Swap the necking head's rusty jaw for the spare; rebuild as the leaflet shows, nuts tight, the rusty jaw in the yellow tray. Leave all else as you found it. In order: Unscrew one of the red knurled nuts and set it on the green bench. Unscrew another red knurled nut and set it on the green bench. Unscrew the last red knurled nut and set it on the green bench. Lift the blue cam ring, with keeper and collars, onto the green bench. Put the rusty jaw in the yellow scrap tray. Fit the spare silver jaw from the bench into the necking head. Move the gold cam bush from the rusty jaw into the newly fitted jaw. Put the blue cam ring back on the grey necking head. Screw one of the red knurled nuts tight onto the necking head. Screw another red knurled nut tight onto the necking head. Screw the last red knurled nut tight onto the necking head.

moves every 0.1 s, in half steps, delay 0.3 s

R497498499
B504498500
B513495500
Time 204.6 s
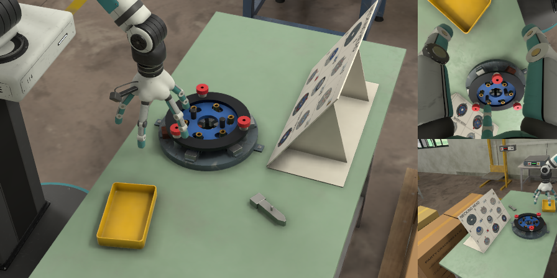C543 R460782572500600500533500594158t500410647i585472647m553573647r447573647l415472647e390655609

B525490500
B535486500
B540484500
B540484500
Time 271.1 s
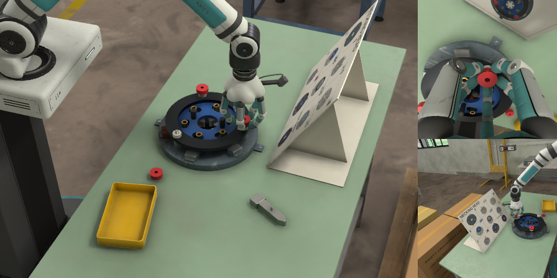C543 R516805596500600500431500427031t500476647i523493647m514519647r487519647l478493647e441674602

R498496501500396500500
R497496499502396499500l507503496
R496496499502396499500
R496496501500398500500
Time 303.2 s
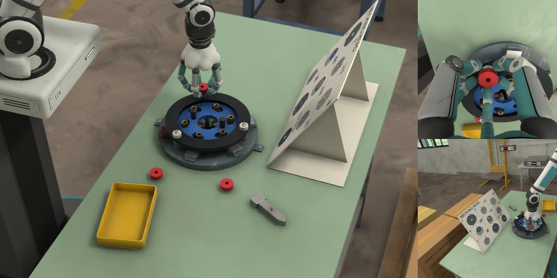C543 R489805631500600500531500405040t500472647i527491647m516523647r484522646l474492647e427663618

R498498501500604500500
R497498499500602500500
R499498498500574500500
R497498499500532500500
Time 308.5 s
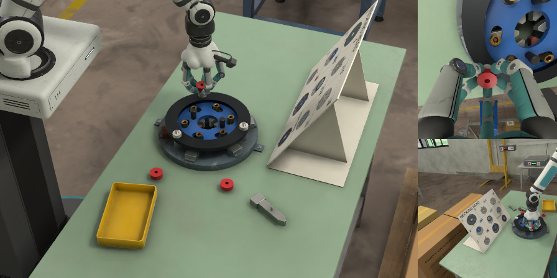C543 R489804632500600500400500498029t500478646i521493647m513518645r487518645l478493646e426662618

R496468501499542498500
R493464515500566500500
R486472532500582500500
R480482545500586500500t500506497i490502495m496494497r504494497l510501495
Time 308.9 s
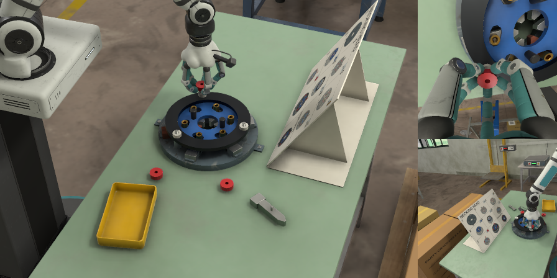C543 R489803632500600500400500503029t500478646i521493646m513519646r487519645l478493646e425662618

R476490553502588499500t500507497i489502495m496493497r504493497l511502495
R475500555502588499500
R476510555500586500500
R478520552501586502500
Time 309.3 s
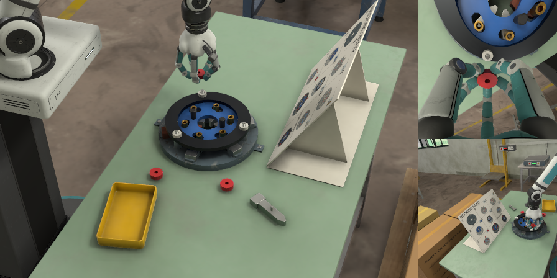C543 R487797638500600499418501557029t500478646i521493646m513519645r487519645l478493646e420659620

R481536543502588499500
R483552531502592499500
R489562518502596499500
R496564508500598500500
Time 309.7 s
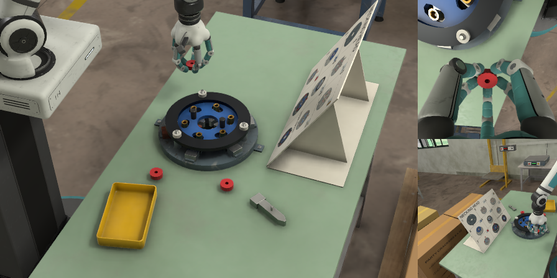C543 R482798649500600499463501593029t500478646i521493646m513518646r487518646l478493646e420660625

R496560501500600500500
R497552499502598499500
R499542498502576499500
R497534499500544500500
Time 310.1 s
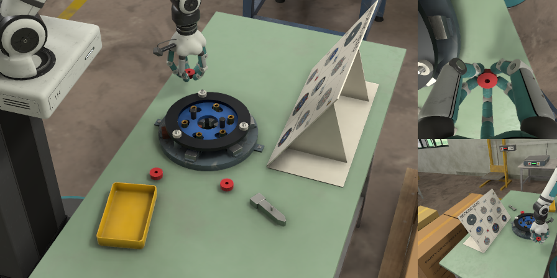C543 R480813655500600499542501591029t500478646i521493646m513518646r487518646l478493646e427666631

R497522499500520500500
Rt500505497i492501496m497496498r502496498l508501496
Rt500505498i492501497m498497499l508501497
hold
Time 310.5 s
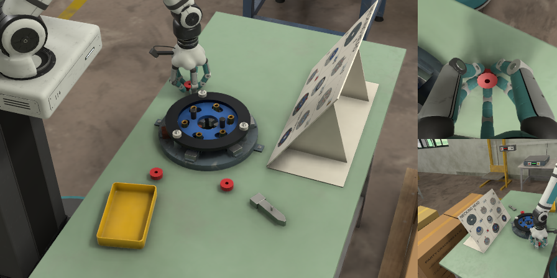C543 R480823656500600500584501554029t500478646i521493646m513518646r487518646l478493646e434672634

R497498499t500504498i493501497r502497498l507501497
Rt500502499i497500498m499498499r501498499l503500498
R497498499499502498500t500500499i500500499m500500499r500499500l500500499
R497498499499504498500t500499500i501500500r500501500l499500500
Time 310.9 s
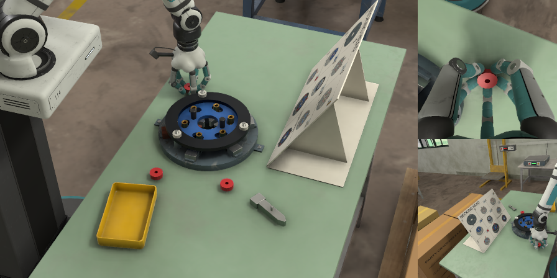C543 R480824656500600500586500552029t500478646i521493646m513519646r487518646l478493646e435673634

R498498501500504500500m501501500r499501500
Rt500499500i501500500m501501500r499501500l499500500
R497496499500502500500t500498500i502499500m501502500r499502500l498499500
R497478499502514499500t500494500i506498500m503505500r497505500l495498500
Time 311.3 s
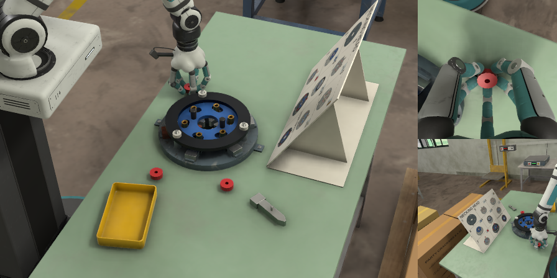C543 R480824655500600500586500551031t500477646i522493646m513519646r487519646l477493646e434673634

R497454499502528499500t500491500i509497500m506507500r494508500l491497500
R497428497500550500500t500489500i511496500m508509501r492510501l489496500
R499410496500574500500t500488500i512496500m508510501r492510501l488496500
R502406480500586500500t500488501i512496501m508510501r492510501l488496501
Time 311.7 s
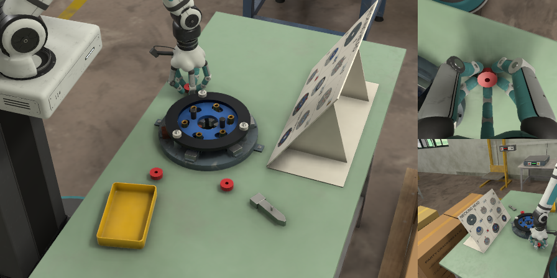C543 R480823656500600500589500546036t500474646i525492646m515521646r485521646l475492646e433672634

R505410458500588500500t500488500i512496500m507510500r493510500l488496500
R513434432500590500500t500489500i511496500m507510500r493510500l488496500
R518464411501590502500t500489500i511496500m507510500r493510500l488496500
R518486399501588502500t500490500i510497500m506509500r494508500l490497500
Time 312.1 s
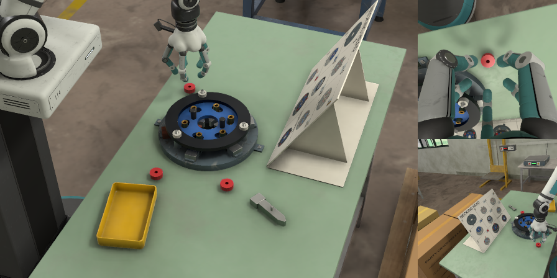C543 R480807655501600500600499505061t500461646i536489646m522531646r478531647l464488646e422662627

R519496394498588501500l494498500
R519498396498588501500t500497500m502503500
R519498396499588498500
R517498401499588498500
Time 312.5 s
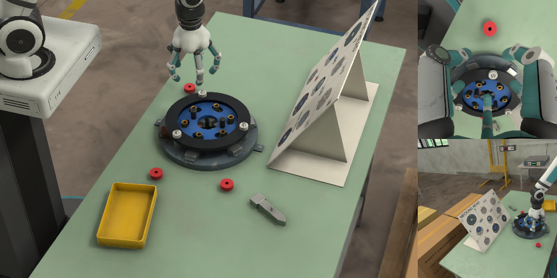C543 R484795636500600501575501433092t500446647i551484647m532544647r468544647l448483647e417657618

R516498410498586501500
R512506430498586501500
R507514453498586501500
R502512476497562499500
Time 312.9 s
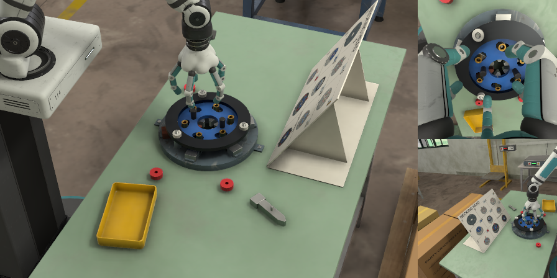C543 R488795616500600501524501403098t500443647i554483647m533546647r467546647l446482646e419657609

R499504492
R497500499500504500500
hold
R497498499t500504500i505498500m498497500r502497500l495498500
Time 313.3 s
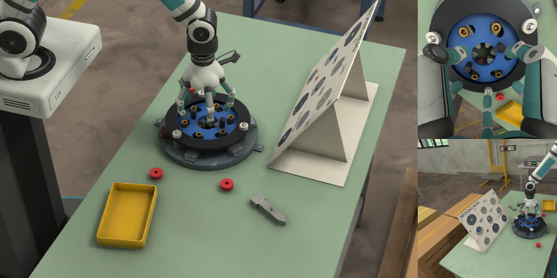C543 R490797602500600500457500410098t500443647i554483647m533546647r467546647l446482646e422659605

Rm497496500r503496500
Ri505498500m497496500l495498500
Ri505498500m497496500r503496500l496499500
Rm498496500r503496500l496499500
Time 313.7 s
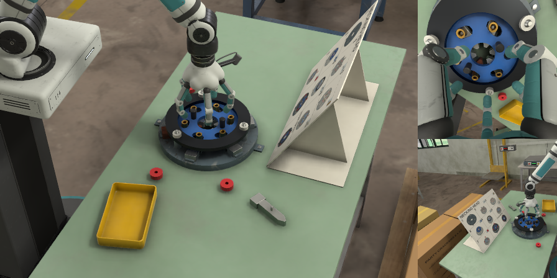C543 R490798602500600500455500410098t500443647i555483647m533546647r467546647l446482646e422659605

Rm498496500
Rm498497500r502497500
hold
hold
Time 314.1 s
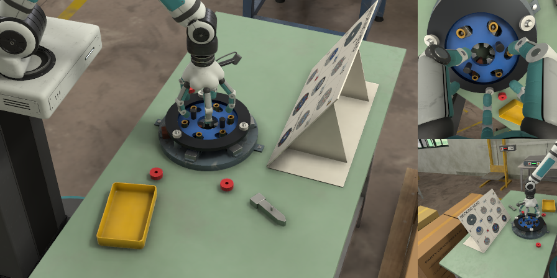C543 R490797602500600500456500410088t500446647i561480647m530541647r470541647l439480647e422659605

hold
R497524499
R497548499
R497550499
R497538499
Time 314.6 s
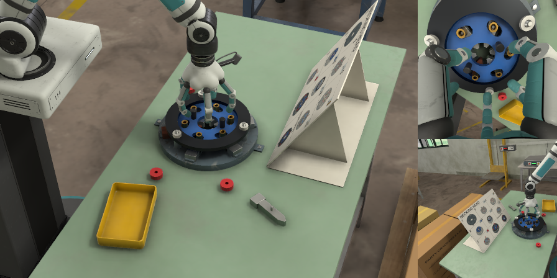C543 R490798602500600500456500410083t500446647i562480647m528539647r472538647l438480646e422659605

R497520499
hold
hold
R497500499t500502500i499500500m501501500r499501500l502501500
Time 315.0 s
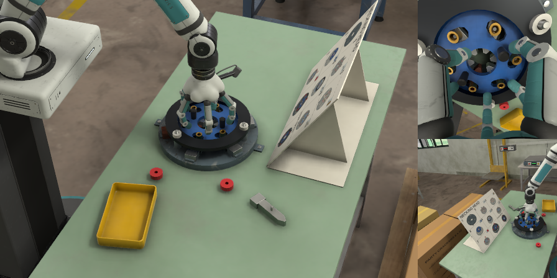C543 R490808602499600500456500410083t500446647i562480647m528539647r472538647l438480646e429664605

R497504499t500505500i495501500l505502500
Ri492503500l508503500
R500500500i490503500l510503500
R498500501t500501500i501500500l506502500
Rt500505499i494502500m495494499r505494499l507502500
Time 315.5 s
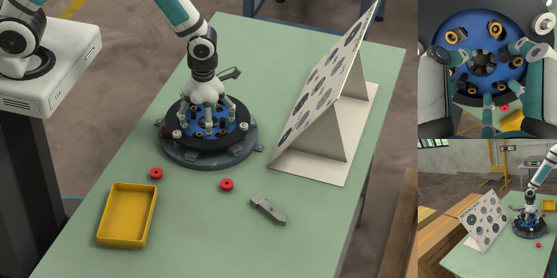C543 R490809602500600500456500410082t500449647i560480647m529539647r472539647l441481646e430664605

Rt500511497i484505498m489486495r510486495l516504498
R500498500t500517495i473508495m484479491r516479491l526507495
Rt500495501i488503500m504506501r496506501l511502500
Ri486502500l512501500
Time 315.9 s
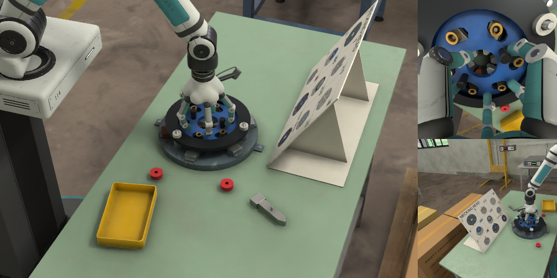C543 R490809602500600500456500410075t500454646i559482647m527537646r473537646l443483647e430665605

R497498499i484502500m511515505r489515505l514501500
Ri482502499l517501499
R498500501i480502498l519501499
Ri478502498l520501499
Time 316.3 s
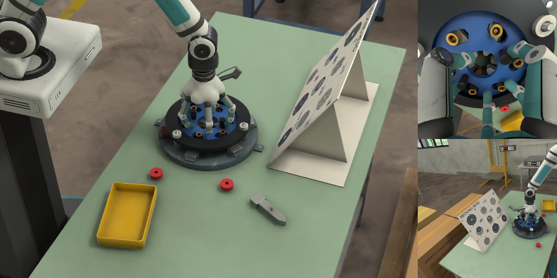C543 R491809602500600500456500410068t500455646i557484647m524533645r476533645l443484647e430665605

Ri476502497l522501498
Ri475503496l524501497
Ri473503496l526501497
Ri471503495l527501496
Ri469503494l529501495
R497500499499500498500i468503494l531501495
Ri466503493l532502494
Ri464503492l534502493
R498498501i463503491l535502492
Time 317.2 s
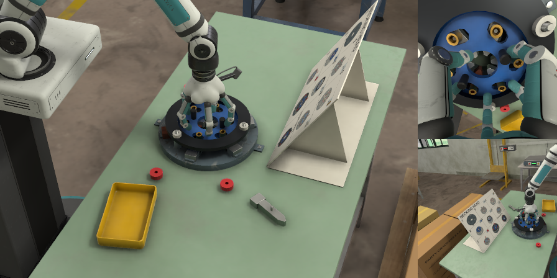C543 R491809602500600500456500410081t500451647i556484647m528540647r472539647l444485647e430665605

R498490501i461504490l537502491
R497482499i459504490l538502491
R497468499i458504489l540503490
R499456498i457504488l541503489
R497444499i456504486l543503487
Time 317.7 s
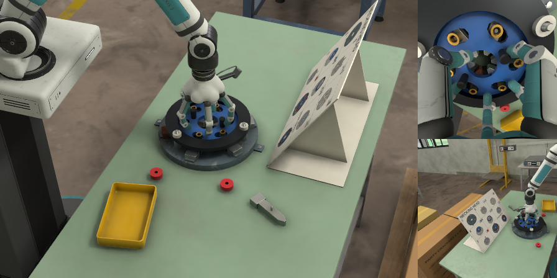C543 R491809602500600500456500410082t500451647i556484647m528540647r472539647l444484647e430664605

R499440503i454505485l544504486
R507448519i453505485l546505486
R514460540i452505484l547505485
R520476559l548505484
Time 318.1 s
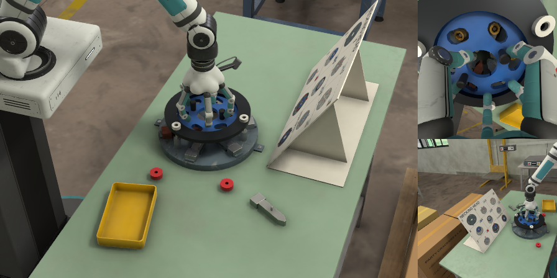C543 R491800602500600499456499410082t500451647i556484647m528540647r472539647l444483648e425661606

R523486568i452504484l549505484
R522492571
R522492569i451504484
R523492568i451503484
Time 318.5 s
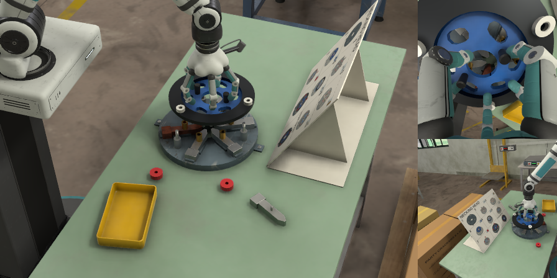C543 R494794612500600499456499410082t500451647i556484647m528540647r472539647l444483648e422659609

R523492568
R522492571l549505484
R522492571
R524492570l549504484
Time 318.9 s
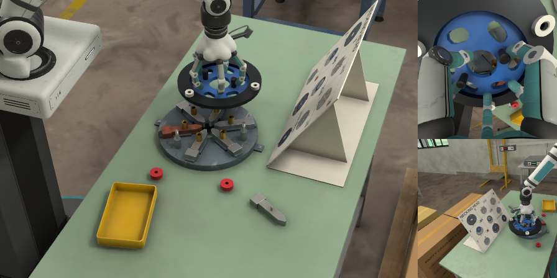C543 R500794628500600499456499410082t500451647i556483647m528540647r472539647l444483648e426662615

R523492568
R522492569
R522492571
R524494570
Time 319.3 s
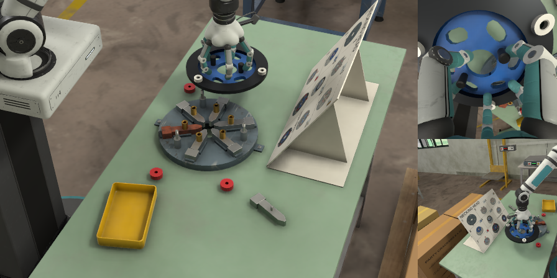C543 R506794644500600499456499410082t500451647i555482648m528540647r472539647l444483648e430666622

R523502566
R519518561
R516534552
R511548532
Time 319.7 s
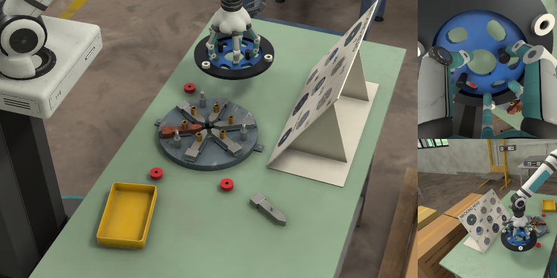C543 R512795660500600499456499410082t500451647i556482648m528540647r472539647l444482648e434671629

R504554518
R500552506
R498544501
R497536499
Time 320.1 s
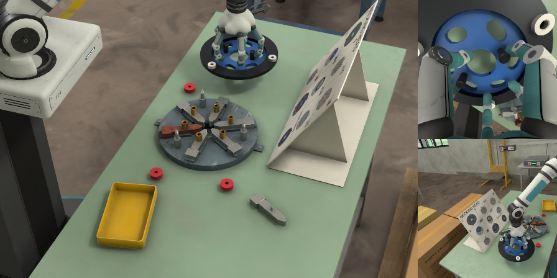C543 R515805670500600499456499410082t500451647i556482648m528540647r472539647l444482648e440679636

R497528499
R497518499i451504484
R497510499
R497502499
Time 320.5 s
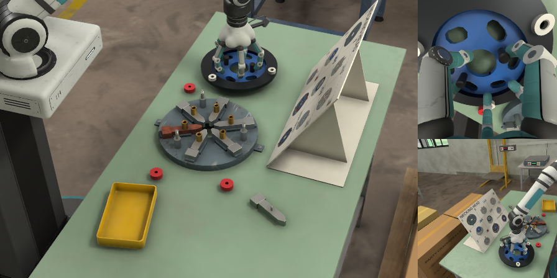C543 R515816671500600499456499410082t500451647i556482648m528540647r472539647l444482648e445686639

hold
hold
Rt500496500i505497500m499498500r501499500l495497500
Ri510497500l490497500
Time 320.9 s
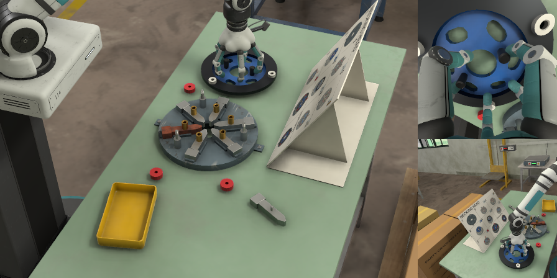C543 R515819671500600500456500410082t500451647i556482648m528540647r472539647l444482647e446688639

Ri510496499l490496499
Ri511497499l489496499
Ri506498499r500499500l494498499
Ri501500500l499500500
hold
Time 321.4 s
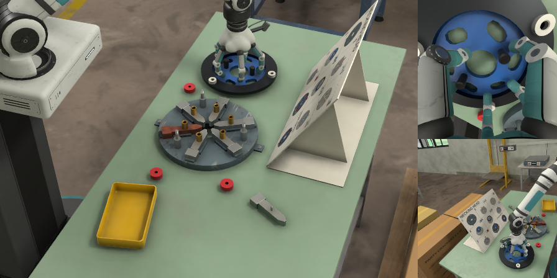C543 R515820671500600500456500410082t500448647i563480648m528538647r472539647l437479647e446688639

Rl502501500
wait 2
R497466499
R496434495500498500500
R488414483500490500500
R478416465500484500500
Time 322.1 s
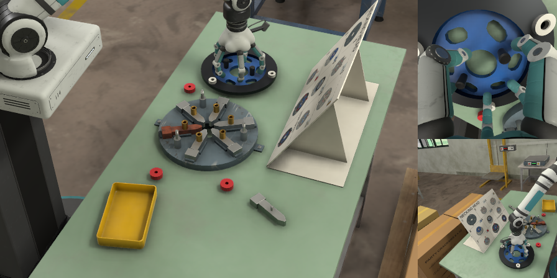C543 R515820671500600500456500410082t500447647i567478647m527538647r472538647l434478647e446688639

R462438439500482500500
R449468418501482502500
R443486409501482502500
R441496408500480500500
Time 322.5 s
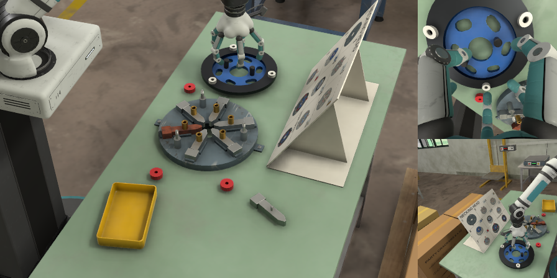C543 R513803667501600500462500408082t500447647i567478647m527538647r472538647l434478647e439677634

R441498408498480501500
R440498406498482501500
R440498406498482501500
R441498408498482501500
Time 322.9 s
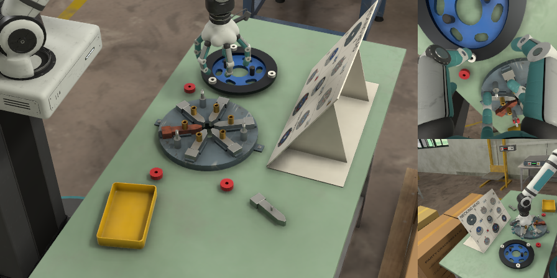C543 R501799648501600501476501403082t500447647i567478647m527538647r472538647l434478647e430666625

R441498408500482500500
R441498408500482500500
R445498413498482501500
R452500423498482501500
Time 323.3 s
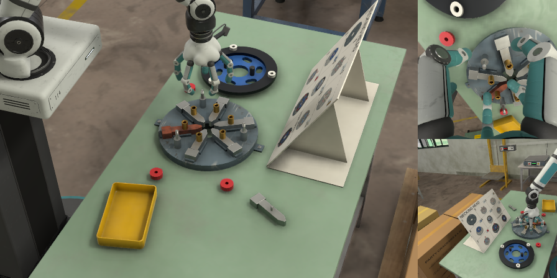C543 R488799627500600500490500400082t500447647i567478647m527538647r472538647l434478647e422660616

R463504441498480501500
R473506459498482501500
R484504478498490501500
hold
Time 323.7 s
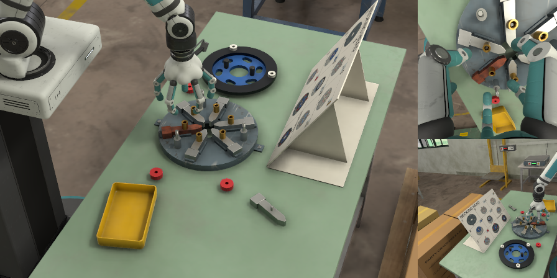C543 R478799611501600500503500400082t500447647i567478647m527538647r472538647l434478647e415656608

R497498499500500500500
hold
hold
Rt500511500i508497500m493491500r506492500l492498500
